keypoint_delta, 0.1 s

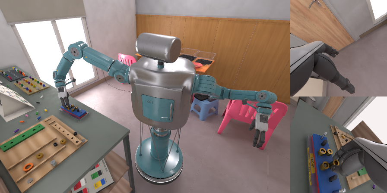R -554 610 803, 7 99 -13, 29 -15 -95, 13, tips 15 31 124, 25 58 126, 6 59 124. L 579 627 527, 0 100 0, 33 0 94, 96, tips 15 12 123, 21 -106 124, 4 -106 125. Base. Camera 676, -1 56 83, 100 1 0

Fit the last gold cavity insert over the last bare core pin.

R500501499504499489497503513t501514496i498492497m500495498 L500500500 B500500500
